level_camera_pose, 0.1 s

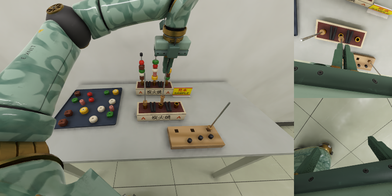R 504 679 -76, 0 100 0, 87 0 -50, 110. L 80 186 383, -1 98 19, 100 1 4, 5. Base. Head 30 42. Camera 1277, 0 67 74, 100 0 0
R626670231500600500587500450110 L520546346499598519600501504005 B500500500 E500500

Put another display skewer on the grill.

L520548347499598519600501504000
